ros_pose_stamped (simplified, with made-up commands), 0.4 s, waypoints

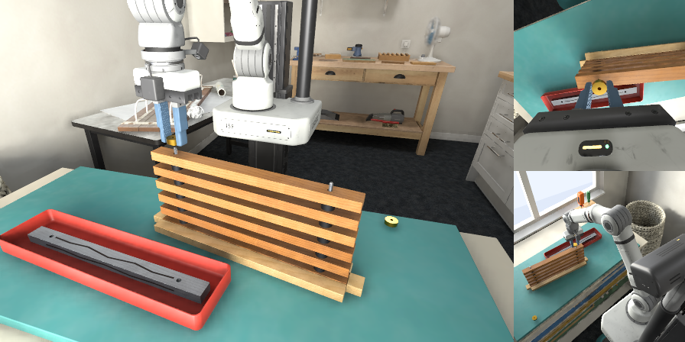R 605 47 234, 0 -1 -100, 14 99 -1, 27. Base. Camera 1041 370 429, -84 -30 -45, -34 94 1
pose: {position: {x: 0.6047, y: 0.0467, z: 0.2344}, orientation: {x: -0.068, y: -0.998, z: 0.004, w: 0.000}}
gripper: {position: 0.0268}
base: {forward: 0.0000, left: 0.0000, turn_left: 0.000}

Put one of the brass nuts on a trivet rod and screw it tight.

pose: {position: {x: 0.6049, y: 0.0468, z: 0.2188}, orientation: {x: -0.068, y: -0.998, z: 0.004, w: 0.000}}
gripper: {position: 0.0002}
